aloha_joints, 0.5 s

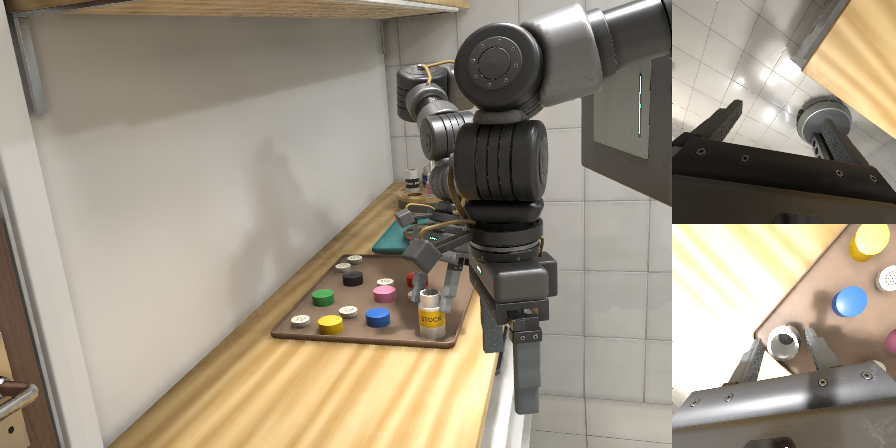R joints 91 -5 -104 95 -67 -19 154, 490 83 67, 28 20 -94, 57 -82 0, 58. L joints 130 59 -142 93 -73 19 117, 480 540 181, 0 0 -100, 0 -100 0, 110. Torso joints 765. Base. Camera 629 1113 504, 1 -96 -27, -99 2 -10
[2.271, 1.029, -2.480, 1.617, -1.272, 0.326, 2.049, 1.00, 1.580, -0.089, -1.815, 1.664, -1.176, -0.330, 2.686, 0.53, 0.765, 0.000, 0.000, 0.000]

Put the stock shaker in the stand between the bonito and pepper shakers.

[2.271, 1.028, -2.480, 1.617, -1.272, 0.326, 2.049, 1.00, 1.561, -0.089, -1.825, 1.653, -1.163, -0.346, 2.672, 0.53, 0.765, 0.000, 0.000, 0.000]
